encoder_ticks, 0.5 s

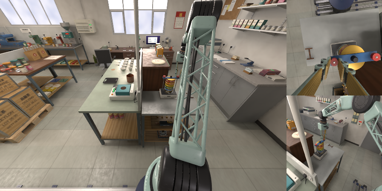R joints 57 47 69 0 64 -1, 547 -794 299, 0 0 -100, 82 57 0, 29. Torso joints 224. Base. Camera 46 155 805, 59 -50 -63, -65 -76 0
2695,2580,2838,2048,2772,2032,29,224,0,0,2048

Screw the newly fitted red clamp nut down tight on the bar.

2695,2579,2840,2045,2771,2562,0,224,0,0,2048
